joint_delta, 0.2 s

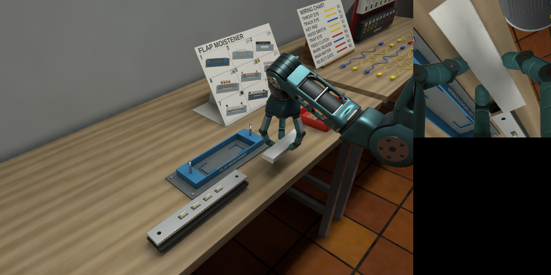R joints -16 1 113 -35 -95 -127, 400 24 92, -5 -1 -100, -67 74 3, 41, tips 0 -26 151, 30 17 153, -22 13 151. Torso joints 815. Base. Camera -81 563 590, 71 -43 -56, -55 -84 -5

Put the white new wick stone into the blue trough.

R450548491472420539485t500508497i481488492m510497496 B500500500
